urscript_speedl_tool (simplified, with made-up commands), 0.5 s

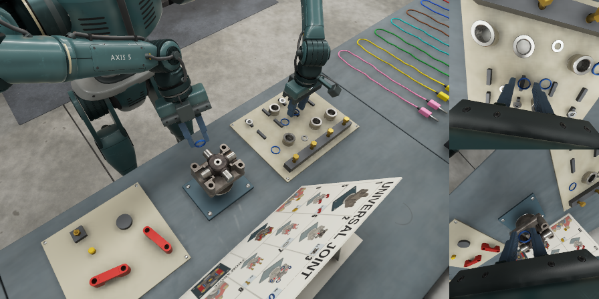R -57 577 413, 30 90 -31, 93 -20 32, 26. L 225 690 608, 0 100 0, -79 0 -61, 36. Base. Camera 716, 1 83 55, 100 -1 0

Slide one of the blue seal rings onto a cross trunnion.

right: speedl(in_tool([0.011, 0.001, 0.041, 0.04, -0.08, -0.68]), a=5)
right: rq_move(203)
left: speedl(in_tool([0.000, 0.000, 0.000, 0.00, 0.00, 0.00]), a=5)
left: rq_move(172)
set_base([0.000, 0.000, 0.000])
